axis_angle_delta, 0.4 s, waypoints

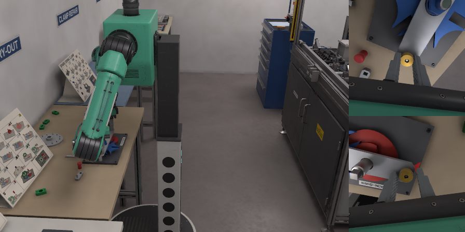R 214 -120 69, 0 0 -100, 42 -91 0, 35. L 215 140 70, -1 1 -100, -97 -26 1, 22. Base. Camera -230 1693 1009, 4 -90 -43, -100 -5 1

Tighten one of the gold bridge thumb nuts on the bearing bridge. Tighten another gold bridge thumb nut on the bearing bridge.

right position: 0.1 0.1 0.0; rotation: 0.88 0.26 -0.39 0.5; gripper: 0.0
left position: 0.1 -0.2 0.0; rotation: -0.64 -0.30 0.71 0.3; gripper: 0.0
base: 0.0 0.0 0.0
